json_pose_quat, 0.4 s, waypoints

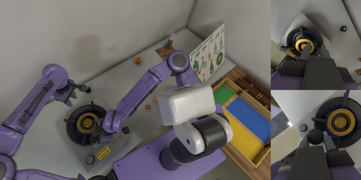R 290 184 180, 14 44 -89, 96 -27 1, 49. L 499 218 232, 0 0 -100, 71 -70 0, 35. Base. Camera 48 157 950, 43 -29 -86, -49 -87 5
{"right": {"position": [0.290, 0.184, 0.180], "rotation": [0.140, -0.774, -0.586, -0.194], "gripper": 0.049}, "left": {"position": [0.499, 0.218, 0.232], "rotation": [0.002, 0.923, 0.386, 0.000], "gripper": 0.035}, "base": [0.000, 0.000, 0.000]}

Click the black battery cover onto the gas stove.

{"right": {"position": [0.240, 0.248, 0.137], "rotation": [0.166, -0.708, -0.663, -0.178], "gripper": 0.039}, "left": {"rotation": [0.003, 0.923, 0.386, 0.000]}}
